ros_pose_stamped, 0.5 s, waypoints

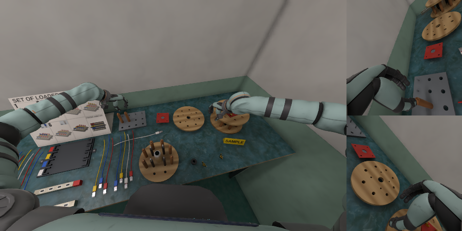R 509 -199 172, 0 0 -100, 94 34 0, 42, tips 13 12 105, 20 66 105, 6 67 106. L 544 331 168, -1 0 -100, -84 55 0, 26, tips 13 -20 104, 20 -59 105, 6 -59 105. Base. Head 3 49. Camera 80 5 663, 65 3 -76, 5 -100 0
right_pose: {position: {x: 0.5088, y: -0.1985, z: 0.1720}, orientation: {x: 0.576, y: 0.818, z: -0.001, w: 0.000}}
right_gripper: {position: 0.0425}
right_thumb: {thumb_x: 0.0125, thumb_y: 0.0116, thumb_z: 0.1049}
right_index: {index_x: 0.0204, index_y: 0.0664, index_z: 0.1055}
right_middle: {middle_x: 0.0059, middle_y: 0.0670, middle_z: 0.1058}
left_pose: {position: {x: 0.5442, y: 0.3314, z: 0.1680}, orientation: {x: 0.476, y: -0.879, z: 0.000, w: 0.003}}
left_gripper: {position: 0.0265}
left_thumb: {thumb_x: 0.0126, thumb_y: -0.0198, thumb_z: 0.1045}
left_index: {index_x: 0.0203, index_y: -0.0589, index_z: 0.1049}
left_middle: {middle_x: 0.0058, middle_y: -0.0589, middle_z: 0.1052}
base: {forward: 0.0000, left: 0.0000, turn_left: 0.000}
head: {pan: 0.052, tilt: 0.848}

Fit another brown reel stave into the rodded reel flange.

right_pose: {position: {x: 0.5087, y: -0.1989, z: 0.1719}, orientation: {x: 0.576, y: 0.817, z: -0.001, w: 0.002}}
right_gripper: {position: 0.0427}
right_thumb: {thumb_x: 0.0127, thumb_y: 0.0110, thumb_z: 0.1048}
right_index: {index_x: 0.0203, index_y: 0.0657, index_z: 0.1054}
right_middle: {middle_x: 0.0058, middle_y: 0.0662, middle_z: 0.1057}
left_pose: {position: {x: 0.5623, y: 0.3420, z: 0.1353}, orientation: {x: 0.529, y: -0.849, z: 0.000, w: -0.001}}
left_gripper: {position: 0.0261}
left_thumb: {thumb_x: 0.0128, thumb_y: -0.0195, thumb_z: 0.1045}
left_index: {index_x: 0.0203, index_y: -0.0584, index_z: 0.1049}
base: {forward: -0.0002, left: 0.0000, turn_left: 0.000}
